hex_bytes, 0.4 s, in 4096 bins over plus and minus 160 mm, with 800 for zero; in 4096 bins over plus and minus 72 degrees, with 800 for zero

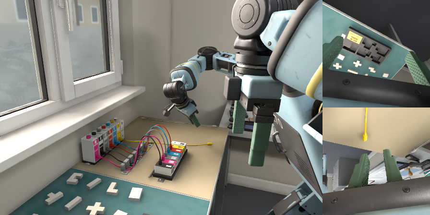R 160 408 1024, 50 82 27, -44 -3 90, 26. L 152 185 381, -1 100 0, -7 0 -100, 110. Base. Camera 526, 0 31 95, 100 -1 0

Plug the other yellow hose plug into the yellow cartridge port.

72F6EBBA793C7DC997C44800800800800800800000800800800
